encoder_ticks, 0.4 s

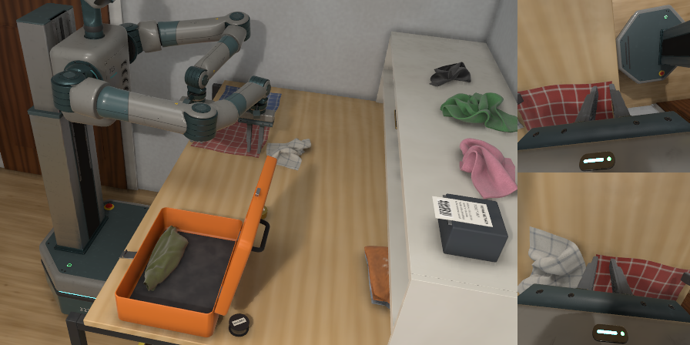R joints 87 8 -90 82 -93 89 -16, 628 48 30, 0 0 -100, -100 1 0, 29. L joints 99 22 -107 133 88 -75 19, 399 59 31, 0 1 -100, -100 1 0, 28. Torso joints 589. Base. Camera 868 -1579 1068, -11 81 -57, 98 17 6
3034,2138,1024,2976,986,3060,1869,29,3180,2302,835,3561,3045,1196,2269,28,589,0,0,2048

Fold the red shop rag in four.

3022,2138,1017,2975,976,3049,1869,29,3162,2300,822,3558,3020,1199,2273,28,589,0,0,2048
